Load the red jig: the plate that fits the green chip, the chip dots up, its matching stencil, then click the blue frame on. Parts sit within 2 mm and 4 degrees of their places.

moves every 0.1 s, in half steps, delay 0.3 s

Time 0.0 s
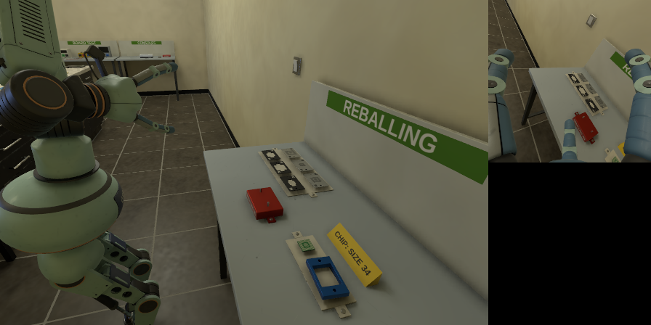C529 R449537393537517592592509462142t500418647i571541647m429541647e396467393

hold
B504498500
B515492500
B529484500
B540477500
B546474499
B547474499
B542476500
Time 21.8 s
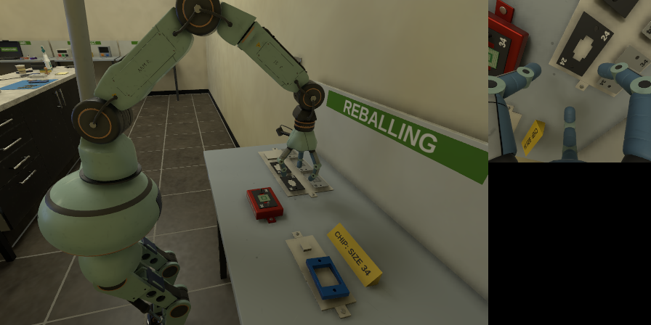C529 R548605426499600500597501525081t500451646i542524647m458524646e475494421

R552542534
R530540518
R514530509
R505514504
hold
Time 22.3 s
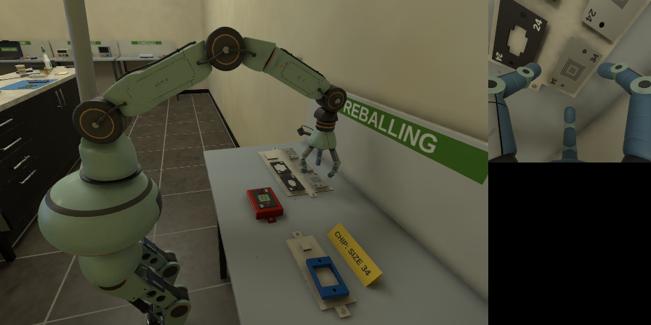C529 R567612439499600499597501524081t500451646i542524647m458525646e488514427

hold
R502514501
R502526501499498502500
R502530501
R502524501
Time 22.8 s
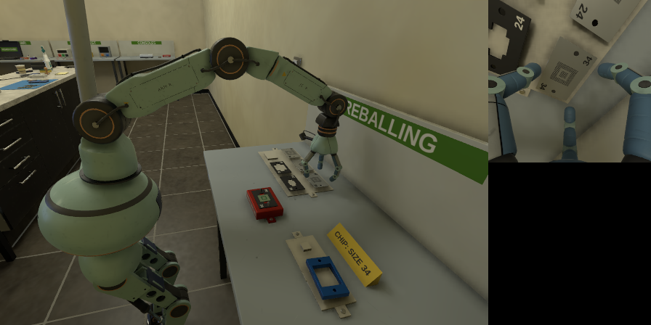C529 R569616440500600500597500524081t500451646i542524647m458525646e490518427

R500516500
R500508500
Ri501500500
R500504500500500500500
Rt500505500i496497500m504497500
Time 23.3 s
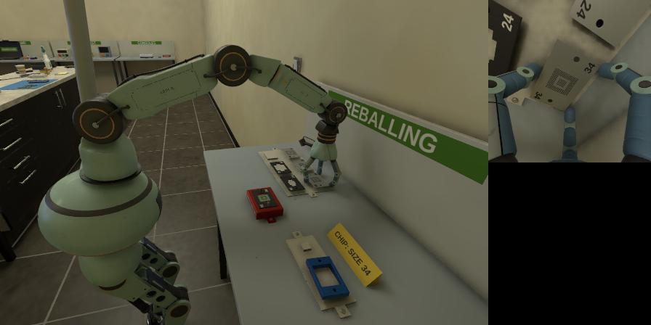C529 R570622440499600500597501525081t500451646i542524646m458525646e491522428

hold
Rt500500501
Rt500499500i500500501m504497500
Ri501500500m504497500
Ri499499500m500499500
Rt500506499i494496499m504497499
Rt500510499i488493499m509494499
R498504499t500512499i486491498m513492498
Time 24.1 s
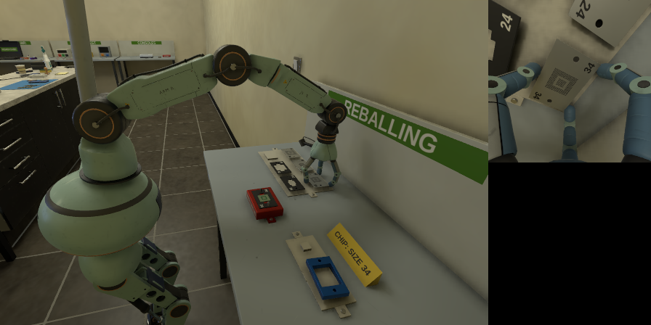C529 R570622440500600500597500525079t500451647i541524646m461523646e491522428

Ri489492498
Rt500515498i492491498m509491498
Rt500514498i496491498m505490498
Ri497490499m503490499
hold
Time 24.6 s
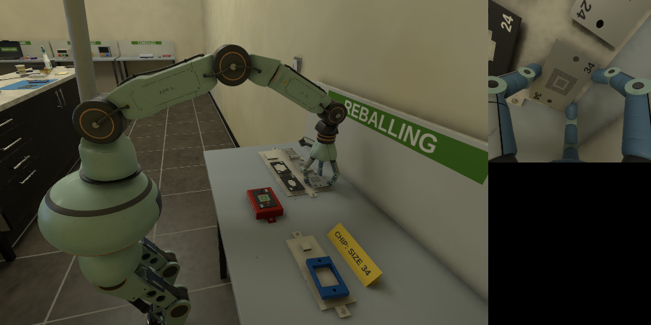C529 R569622440500600500597500525066t500453647i531522645m469522646e491522428

Ri498489499m502489499
R500494500
R500476500
R497448497i499490499m501489499
R488424492
R471424480
R445446463
R428470449i500489498m501489498
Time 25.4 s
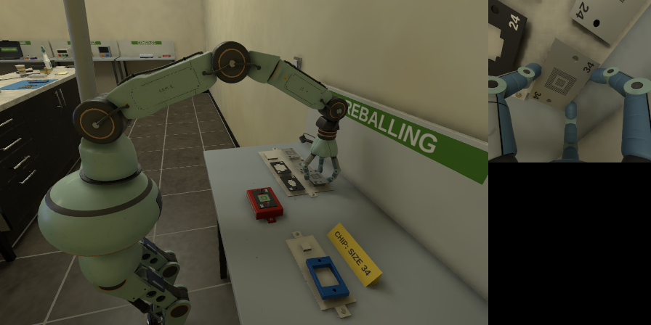C529 R569617440500600500597501525067t500452647i532520646m469521646e490519427

R420488442
R418498442
R418500443
R418500443
R418500443
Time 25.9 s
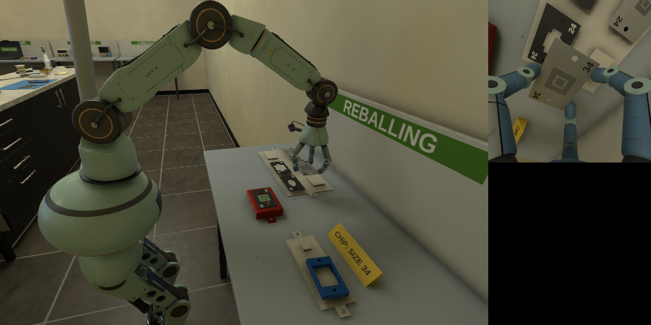C529 R554604430500600500597500525067t500451647i532520646m468520646e478498422

R421504445
R426508448
R438518457
R452530465500500500500
R470534477
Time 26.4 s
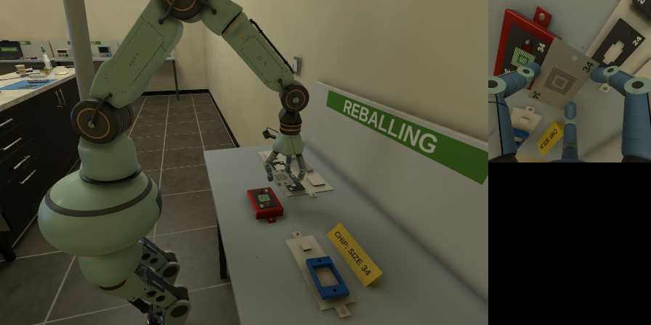C529 R532604414500600500597500525067t500451647i532519645m468520646e465484416

R483530488
R491520495
R498510499
R500502500
hold
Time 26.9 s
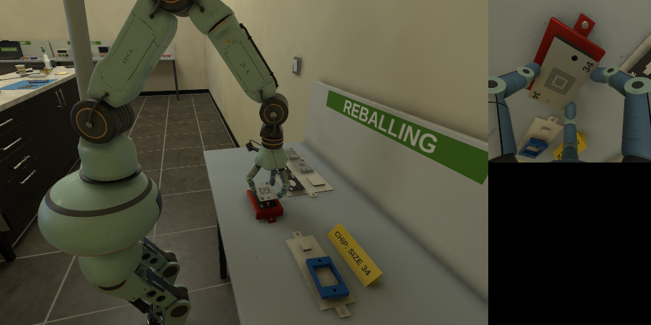C529 R521611406500600500597500525067t500451647i532519645m468520646e463482413

hold
R502500501
R504504501
R503506499
hold
R500502500
R499504502
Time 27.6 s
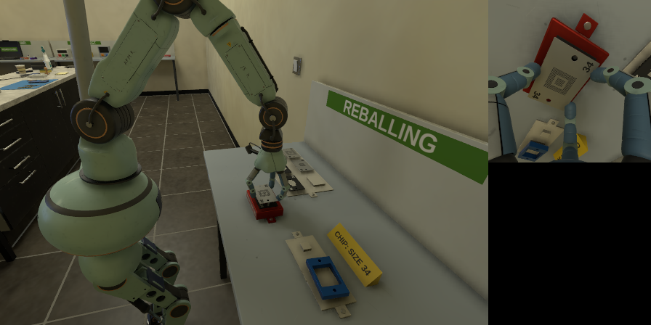C529 R521613406500600500597500525067t500451647i532519645m468520646e464483412

hold
R500502500
R501502498
R500502500
R500504500
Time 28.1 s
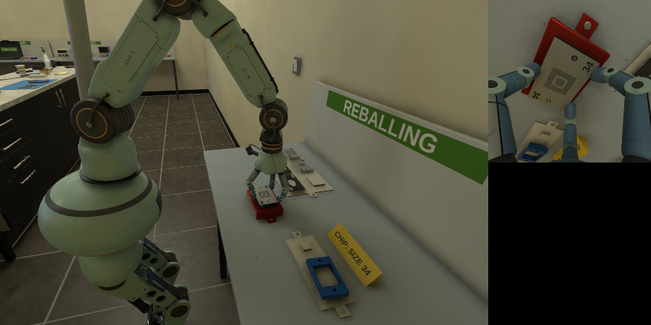C529 R521614406500600500597500525067t500451647i532519645m468520646e465483412

R500504500
R500504500
R500504500
R500504500
hold
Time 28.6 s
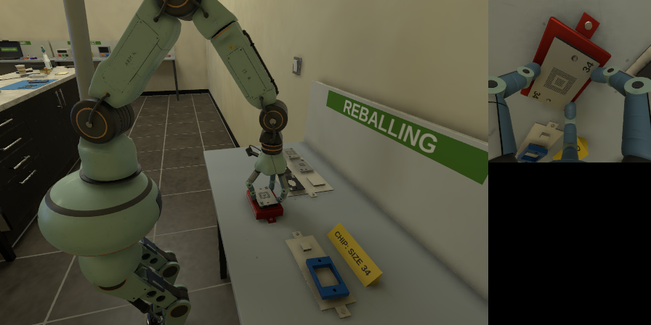C529 R521615406500600500597500525067t500451647i532519645m468520646e465484412

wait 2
Rt500508499i499496499m501496499
R500498500t500499500i499500500m501500500
Rt500498500i502501500m498501500
Rt500496500i504502500m496502500
Ri505502500m495502500
hold
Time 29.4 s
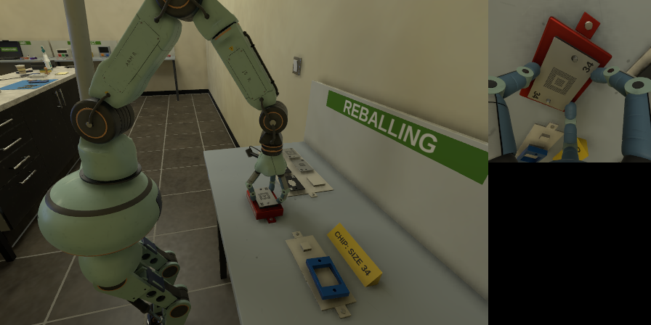C529 R521615406500600500597500525068t500450647i532520645m469520646e466484412

Rt500502500i506503501m493503501
Rt500504500i506502501m493503501
Ri505502501
hold
Rt500501500m499500500
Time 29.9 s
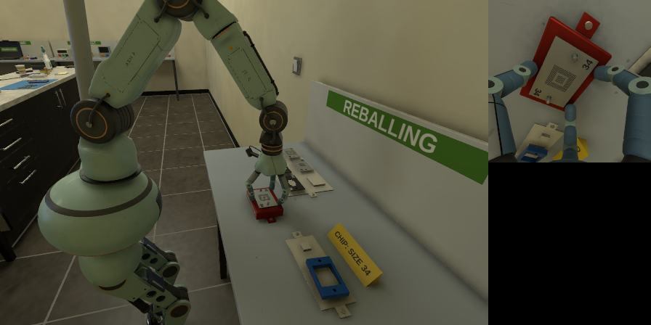C529 R521615406500600500597500525078t500447647i538523646m463523646e466484412

hold
hold
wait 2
R501482498
R502462492t500498500i503501500m497501500
R512450470500502500500
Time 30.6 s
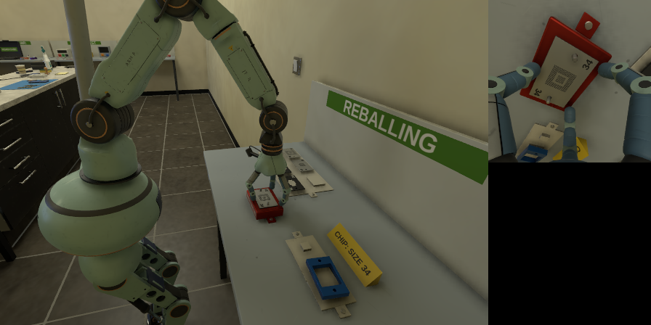C529 R521615406500600500597500525083t500450647i542525647m458525647e466484412

R524452445
R534472423499504502500
R539492412
R541502408500502500500
R541502406498504499500
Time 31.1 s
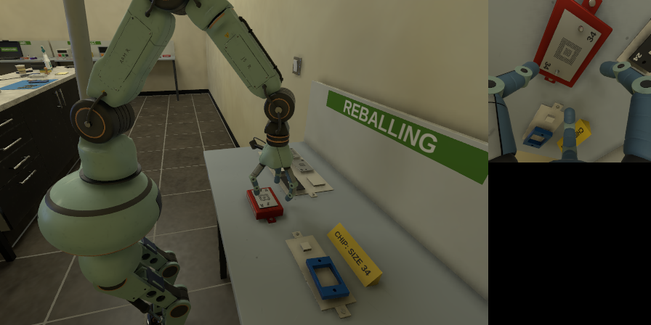C529 R525605397500600500597500524087t500448647i545526647m455526647e462481410

R541502406498504499500
R541502408
R541504406501504498500
R541504408
R539504407498504499500
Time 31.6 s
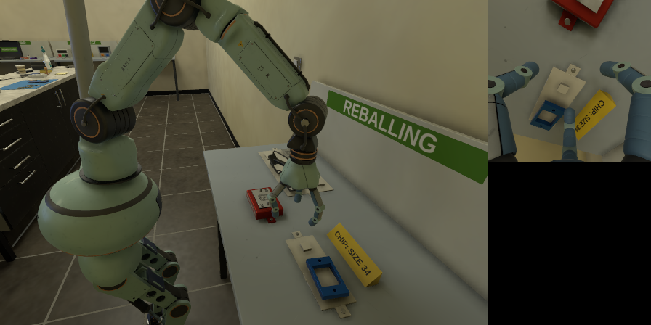C529 R536605372499600500598501521088t500448647i545526647m455526647e469488398

R538508411
R534520423498502499500
R528528440
R517528461
R508522482
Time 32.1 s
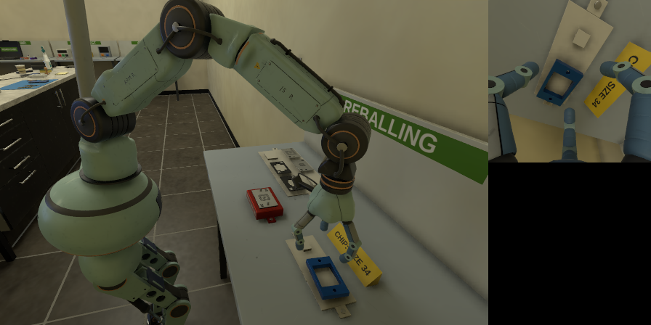C529 R546607347499600500598500518088t500448647i545526647m455526647e477502384

R504512493
R501504498
hold
R500500500
R500502500
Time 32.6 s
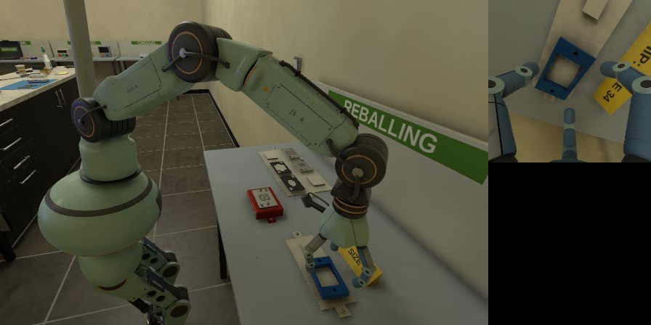C529 R550613339500600500598500518088t500448647i545526647m455526647e481512378

R503510499500502500500
R504520499
R504526499
R503526499
R503522499
R500520500
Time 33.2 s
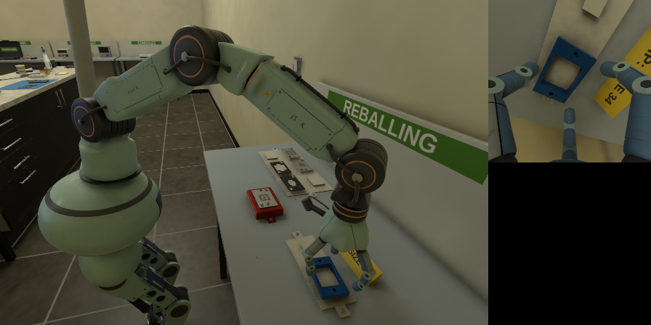C529 R550616339500600500599500517088t500448647i545526647m455526647e481513377

hold
R500502500
hold
Rt500505500i496498500m504498500
hold
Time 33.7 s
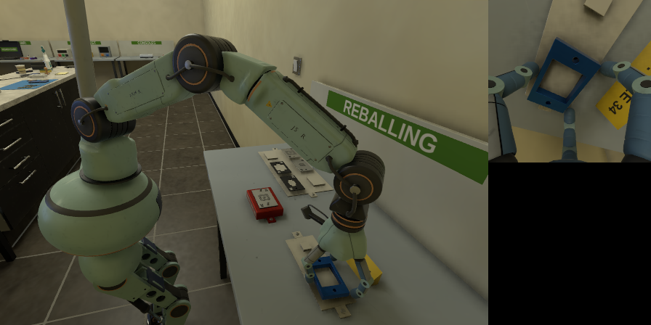C529 R550620339500600500599500517088t500448647i545526647m455526647e483516377

Rt500501500i496498500m504498500
Rt500498500i496498500m504498500
Ri496497500m504497500
Ri496497500m504497500
Ri496497500m504497500
Ri496497500m504497500
Ri499500500m505497500
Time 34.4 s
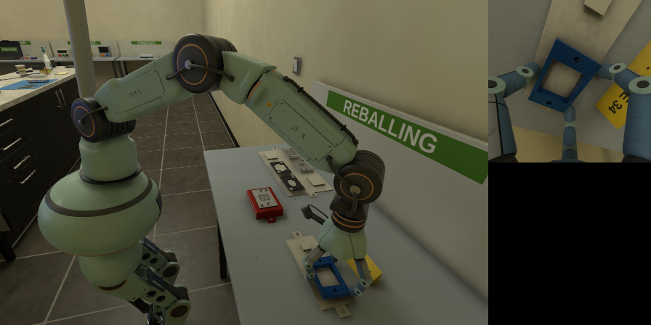C529 R550620339500600500599500517079t500450647i540523647m460523647e483516377

Ri501500500
Rm505497500
Rt500504500i495497499m503498499
Rt500508499i490495498m507495498
Rt500511499i487493497m509493497
Ri492494498
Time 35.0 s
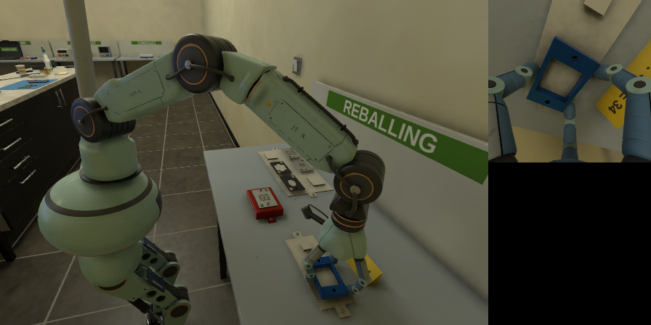C529 R550620339500600500599500517074t500449647i537521647m466520647e483516377

Rt500513498i494493498m509491497
Ri496493499m507491498
Rt500511499i496492499m506491498
hold
R500488500
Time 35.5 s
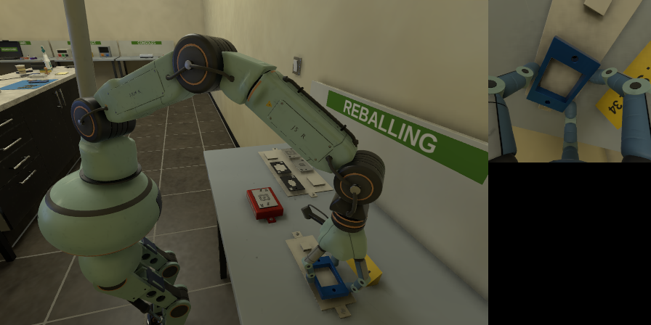C529 R550620339500600500599500517065t500450646i530520646m470519646e483516377

R500468500i497492499m505490498
R494444511
R486424529
R476432555m504490498
R465462581500498500500
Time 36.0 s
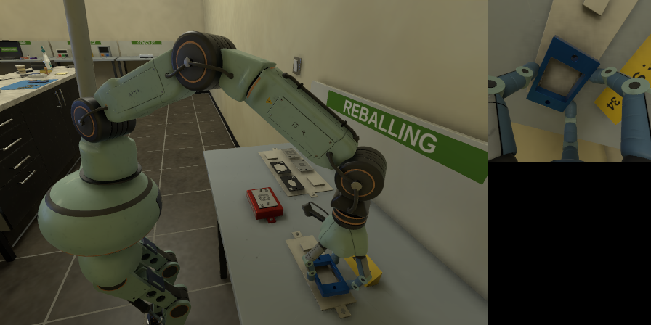C529 R551617339500600500599500517065t500450647i530519646m471519646e482515377

R458486596500496500500i498492498m503490498
R457496599502494501500
R454500601501496503500
R454500601501496503500
R457500599
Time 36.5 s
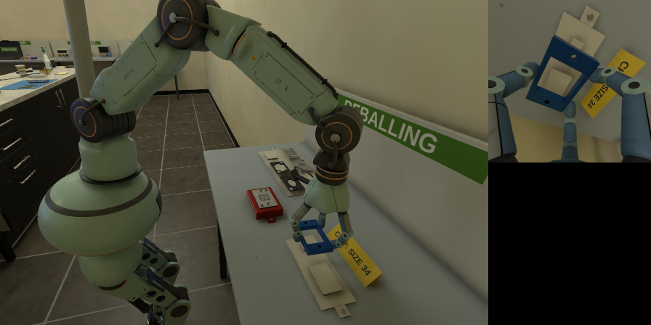C529 R543604356501600499598499518065t500449647i530518646m470518646e474497388

R457500599500496500500
R457500598500496500500
R458502596502496501500
R461510586502496501500
R468520572
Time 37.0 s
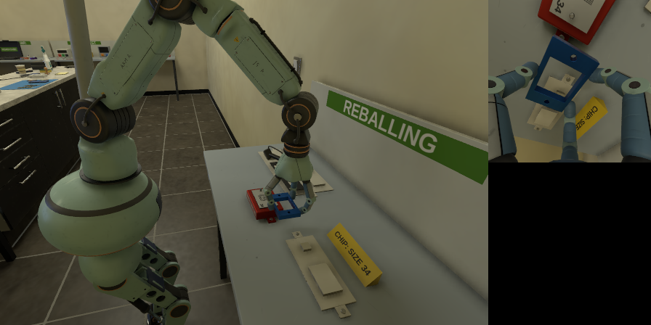C529 R531604383501600499598500522065t500449647i530518646m470518646e466485403

R477526549501498503500
R489528526
R496522511
hold
Ri499492499
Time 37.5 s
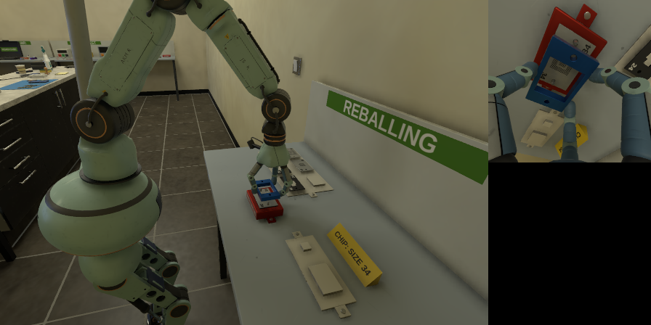C529 R522608404500600499597500525065t500449647i530518646m470518646e462481412

hold
hold
hold
R501504498
R501506498500502500500
hold
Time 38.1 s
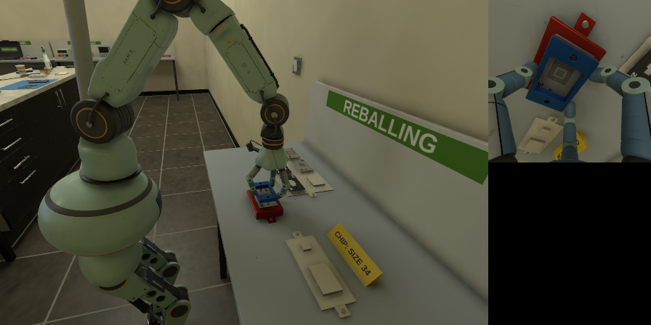C529 R521611406500600500597500525065t500449647i531517646m470518646e463482413

R500502500
R500502500
R500502500
R500502500
R500502500
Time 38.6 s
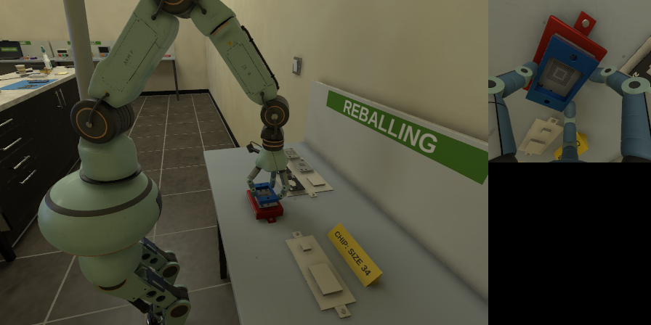C529 R521612406500600500597500524065t500449647i531517646m470518646e464482412

R500502500
R500504500
R500506500
R500506500
R500506500
